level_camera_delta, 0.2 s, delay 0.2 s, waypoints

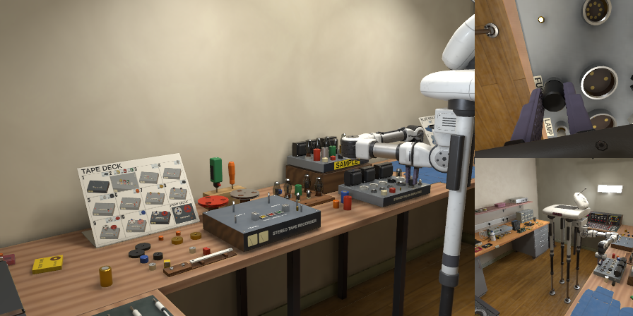R 780 529 1887, 0 100 0, -60 0 80, 24. Base. Camera 610, -1 21 98, 100 3 0

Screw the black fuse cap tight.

R500499500500499500509 B500500500
